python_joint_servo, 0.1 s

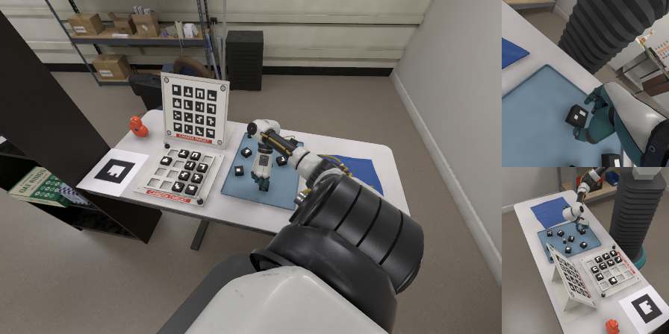R joints 8 46 77 77 -110 -122, 294 -459 46, 0 0 -100, -47 88 0, 35, tips 15 12 124, 15 81 125, 6 43 74, -10 40 66, -22 39 59. Torso joints 415. Base. Head -50 51. Camera 42 -64 732, 40 -48 -78, -77 -64 0
arm.servo_j([0.132, 0.807, 1.352, 1.336, -1.917, -2.130])
arm.gripper.move(0.035)
arm.move_thumb(0.015, 0.012, 0.124)
arm.move_index(0.015, 0.081, 0.125)
arm.move_middle(0.006, 0.043, 0.074)
arm.move_ring(-0.010, 0.040, 0.066)
arm.move_little(-0.022, 0.039, 0.059)
torso.move(0.415)
base.move(0.000, 0.000, 0.000)
head.move(-0.874, 0.891)

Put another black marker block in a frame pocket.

arm.servo_j([0.145, 0.774, 1.306, 1.290, -1.908, -2.169])
arm.gripper.move(0.028)
arm.move_thumb(0.015, 0.016, 0.124)
arm.move_index(0.015, 0.077, 0.125)
arm.move_middle(0.007, 0.043, 0.074)
arm.move_ring(-0.010, 0.040, 0.065)
